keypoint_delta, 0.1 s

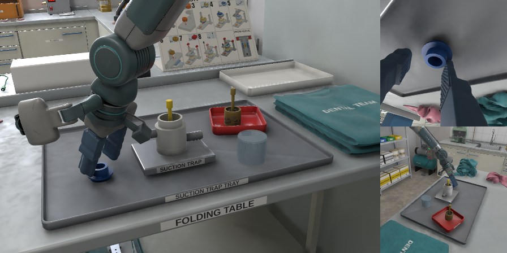R -202 344 606, -39 89 23, -50 0 -86, 50. Base. Camera 379, -1 40 92, 100 3 0

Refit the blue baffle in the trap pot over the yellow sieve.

R500500500480500466520500535 B500500500
